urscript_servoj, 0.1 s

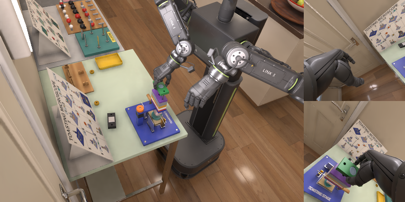R joints 136 2 -118 118 88 -68 122, 414 41 252, 0 -1 -100, 98 -19 1, 23, tips 13 14 105, 12 62 105, 6 38 53, -9 35 47, -18 35 43. L joints 143 66 -110 112 95 -81 43, 471 281 419, 0 0 -100, -100 4 0, 33, tips 13 -8 105, 12 -70 105, 5 -37 62, -9 -34 56, -18 -32 50. Torso joints 739. Base. Camera 926 606 1046, -41 -50 -76, -81 58 6
servoj([2.3764, 0.0325, -2.0602, 2.0607, 1.5441, -1.1821, 2.1319]) # right
rq_move(182) # right
set_thumb([0.013, 0.014, 0.105]) # right
set_index([0.012, 0.062, 0.105]) # right
set_middle([0.006, 0.038, 0.053]) # right
set_ring([-0.009, 0.035, 0.047]) # right
set_little([-0.018, 0.035, 0.043]) # right
servoj([2.4893, 1.1478, -1.9263, 1.9572, 1.6527, -1.4140, 0.7501]) # left
rq_move(151) # left
set_thumb([0.013, -0.008, 0.105]) # left
set_index([0.012, -0.070, 0.105]) # left
set_middle([0.005, -0.037, 0.062]) # left
set_ring([-0.009, -0.034, 0.056]) # left
set_little([-0.018, -0.032, 0.050]) # left
set_torso([0.739])
set_base([0.000, 0.000, 0.0000])

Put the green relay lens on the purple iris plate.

servoj([2.3689, 0.0254, -2.0671, 2.0618, 1.5334, -1.1777, 2.1437]) # right
rq_move(231) # right
set_thumb([0.014, 0.027, 0.103]) # right
set_index([0.014, 0.049, 0.102]) # right
set_ring([-0.009, 0.036, 0.047]) # right
rq_move(152) # left
set_thumb([0.013, -0.008, 0.104]) # left
set_little([-0.017, -0.032, 0.049]) # left
set_base([0.000, 0.000, 0.0005])
